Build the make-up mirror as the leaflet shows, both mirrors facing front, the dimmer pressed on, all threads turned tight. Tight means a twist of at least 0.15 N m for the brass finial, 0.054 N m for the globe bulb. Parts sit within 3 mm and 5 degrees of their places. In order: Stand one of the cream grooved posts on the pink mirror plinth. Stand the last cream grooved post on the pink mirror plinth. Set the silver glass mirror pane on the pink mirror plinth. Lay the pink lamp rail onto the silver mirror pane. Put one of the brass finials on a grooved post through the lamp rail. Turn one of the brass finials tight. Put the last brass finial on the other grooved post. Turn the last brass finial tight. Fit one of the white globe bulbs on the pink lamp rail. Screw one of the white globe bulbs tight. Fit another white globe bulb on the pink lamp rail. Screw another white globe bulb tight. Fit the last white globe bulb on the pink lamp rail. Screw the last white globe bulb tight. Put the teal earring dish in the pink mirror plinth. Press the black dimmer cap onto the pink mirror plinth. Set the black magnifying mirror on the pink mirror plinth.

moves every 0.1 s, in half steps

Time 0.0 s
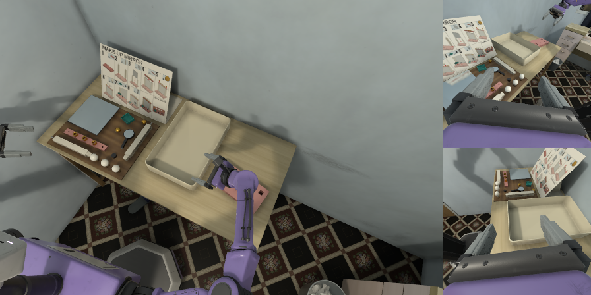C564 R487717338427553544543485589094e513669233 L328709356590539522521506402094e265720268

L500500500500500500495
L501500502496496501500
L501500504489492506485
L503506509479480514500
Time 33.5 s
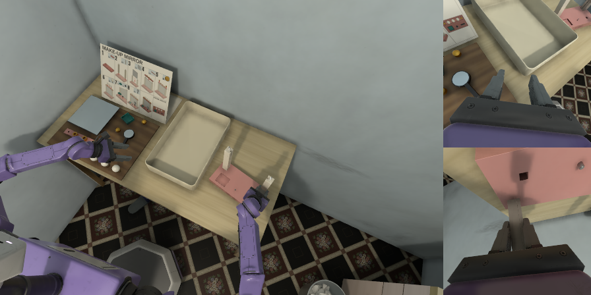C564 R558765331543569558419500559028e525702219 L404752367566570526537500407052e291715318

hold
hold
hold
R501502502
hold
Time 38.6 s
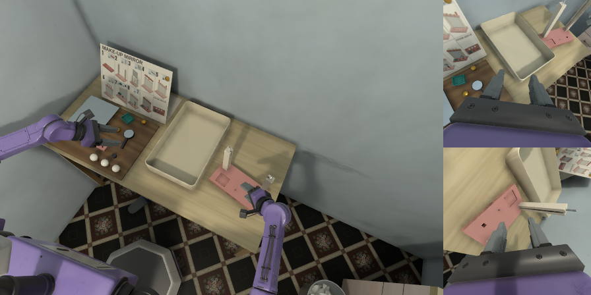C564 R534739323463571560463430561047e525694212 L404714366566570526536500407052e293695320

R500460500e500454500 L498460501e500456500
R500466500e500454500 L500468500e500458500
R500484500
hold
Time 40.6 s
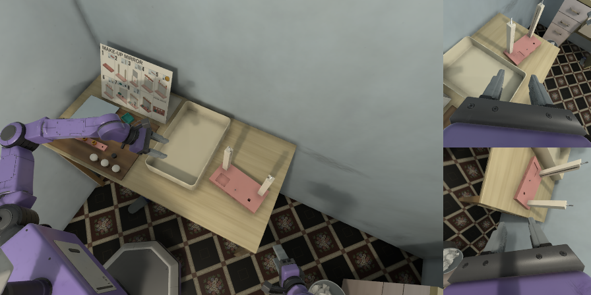C564 R561733259489571569490430571047e511687163 L458708349571570498497500400052e334689348

B500500415
B500500415
B500500417
B500500420
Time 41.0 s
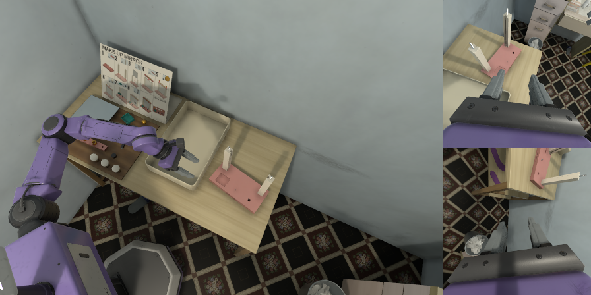C564 R564734222504571570505430571047e492687136 L483708332569570483476500403052e365689358

B500500425
B500500432
R499498502 B500500439
B500500447
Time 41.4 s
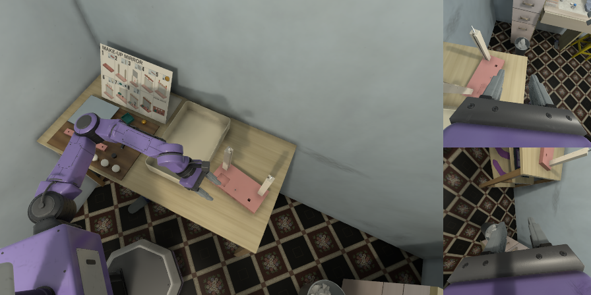C564 R559733184519571568520430568047e473687117 L504708309564570469456500410052e391689360

L497500501 B500500456
B500500466
R500500504 B500500477
L499500504 B500500488
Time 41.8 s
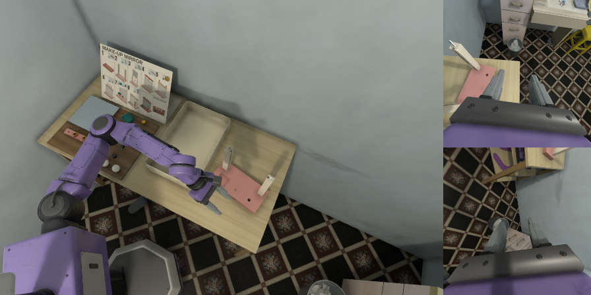C564 R554733169525571566526430566047e461687109 L510708299561570463448500415052e405689359

R500500506500498500500 B503500497
L499500504 B512500500
R501500503 B524500501
B536500500
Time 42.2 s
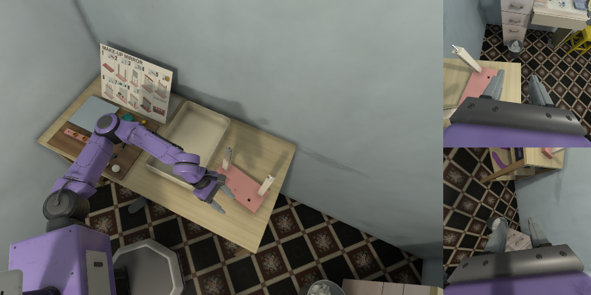C564 R559733171525571566525429566047e465686110 L515708301561570463448501415052e410689361

B547500500
B556500500
B563500500
B567500500
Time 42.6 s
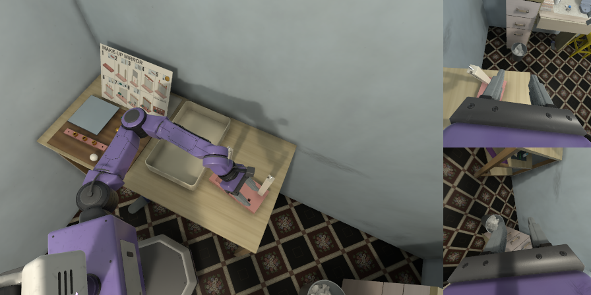C564 R582733179525571566526430566047e485686117 L538708308561570463448500415052e431689368

B570500500
B570500500
B567500500
B562500500
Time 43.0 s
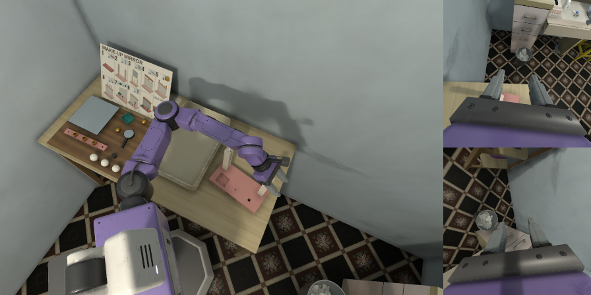C564 R609734188525571566526430566047e512686126 L566709317561571463448500415052e457689377

B555500500
B547500500
B536500500
B524500500
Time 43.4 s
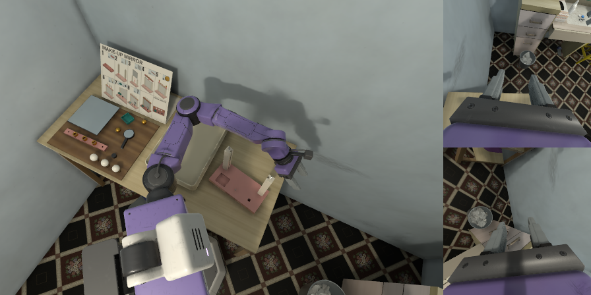C564 R625734193525571566526430566047e531686133 L581709323560571463448500415052e476689383

B511500501
B503500504
B499500512
B499500523
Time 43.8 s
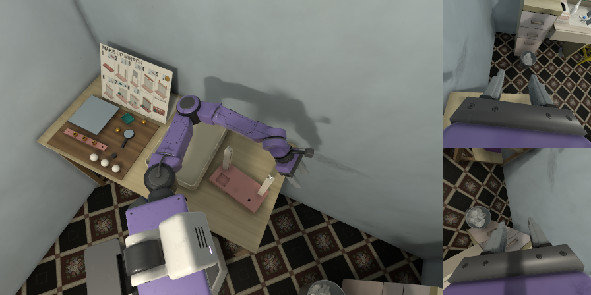C564 R628733197524571566524430567047e535686135 L582708325561570464449500414052e477689384

R503500505 L501502504 B500500534
B500500544
B500500553
L497498503 B500500562
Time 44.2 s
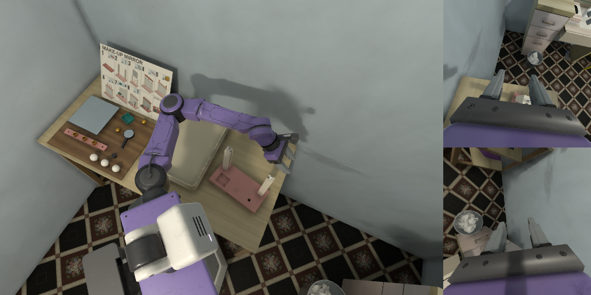C564 R634734220515571569516430569047e548686144 L571708341565570473461500408052e461689385

R497498501 B500500568
B500500574
B500500579
R501500503 L499500502 B500500583
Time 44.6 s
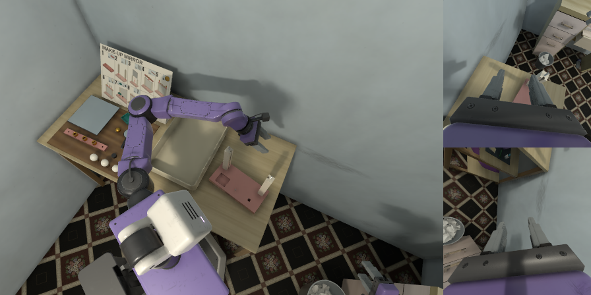C564 R637734257500571570501430571047e568686164 L549708362570570487482500402052e433689382

B500500585
L497500500500498500500 B500500585
B500500585
B500500583
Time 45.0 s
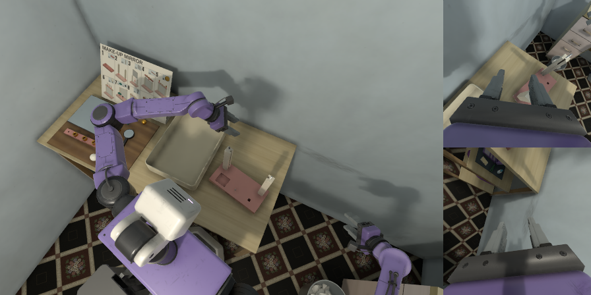C564 R630733299483571568483430569047e586686192 L519708380571570505507500400052e402689371

B500500580
B500500575
B500500569
B500500562
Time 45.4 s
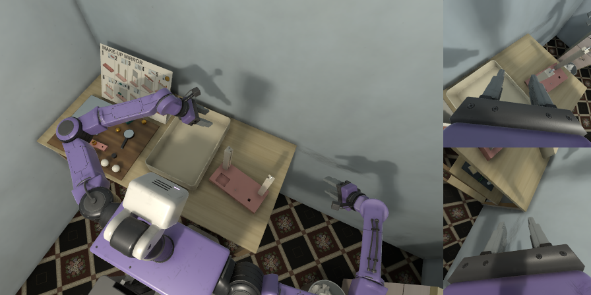C564 R616733333469571563469430564047e595686220 L491708389568570520527500404052e378689355

R501500497 B500500554
B500500545
L504500499 B500500535
R501500497 B500500524
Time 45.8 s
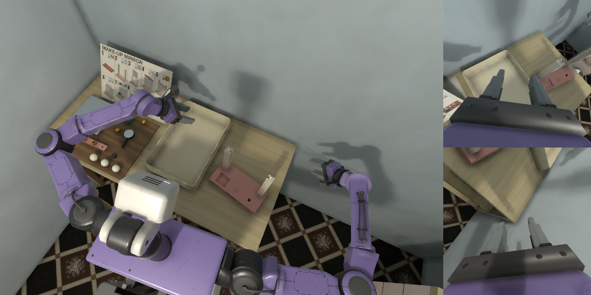C564 R605733350462571559462430560047e598686238 L475708391566570527538500408052e364689343

R503500497 B500500514
R505500494 L504498499501502502500
hold
hold
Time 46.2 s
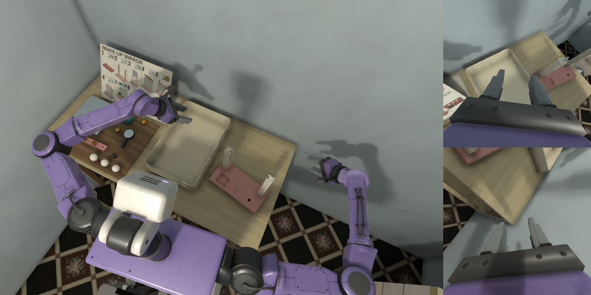C564 R604734352461571558461430559047e598686241 L472708391565571528540501408052e362688341

hold
R498498501
hold
hold
hold
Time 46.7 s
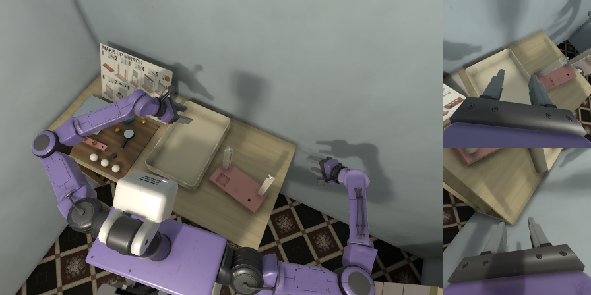C564 R603733352461571558461430559047e598686241 L472708391565571528539501408052e363688341

L488492502497496499494
L473482502493488498482
L445472505486478496500
L418468506480468496490
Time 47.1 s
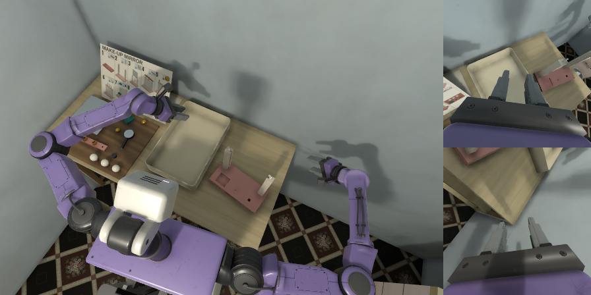C564 R604733352461571558461430559047e598686241 L468706392564571529545497411034e360688339

L388472510473460494500
L365480510469452493500
L350494511468450491500
L346508510470448490500
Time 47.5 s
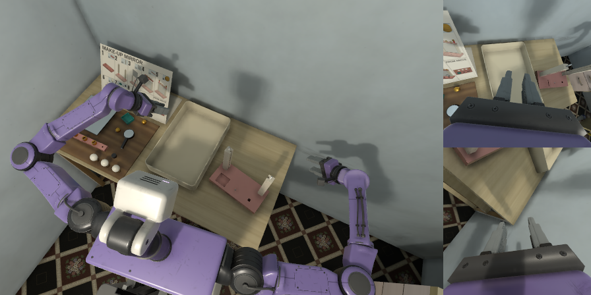C564 R604733352461571558461430559047e598686241 L446702394559574534566480428024e350687328

L344522511470448490500
L345530512472448490500
L347538512472450490500
L349544511474450489500
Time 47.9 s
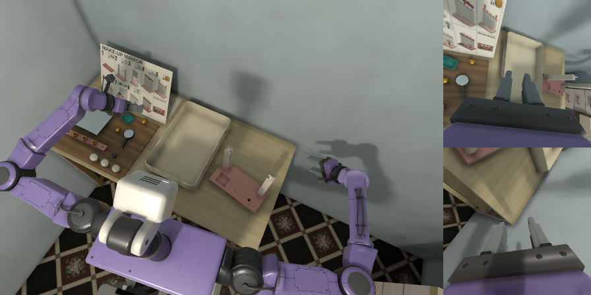C564 R603733352461571558461430559047e598686241 L419706396552576538583465456024e341688312

L350548511476450489500
L351552513478450490500e483502430
L352556514478452490500e487500439
L354558514480452489500e490496449
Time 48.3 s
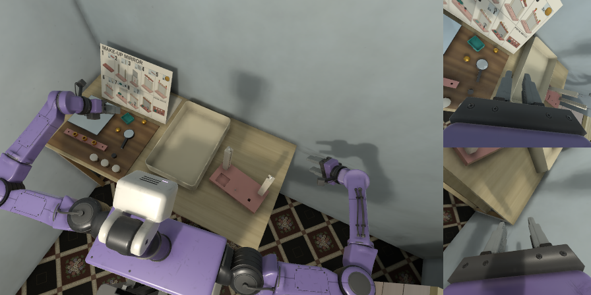C564 R603733352461571558461430559047e598686241 L393715398546578542588454488024e337689299

L355562513479452488500e493498458
L358564515481452487500
L360570516481452487500
L361574518483450486500
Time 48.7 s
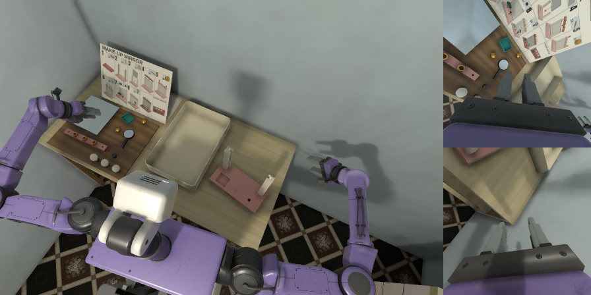C564 R603733352461571558461430559047e598686241 L368726400540580545583448519024e336689293

L364578519485450486500
L366580521486452488500
L372586521486452488500
L377590523487452485500
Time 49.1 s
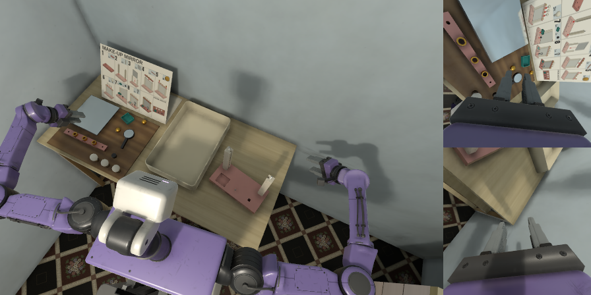C564 R603733352461571558461430559047e598686241 L344741404534581548568444547024e336690294

L385598527489452485500
L392602531490454486500
L409600532490458488500
L426590531493464490500
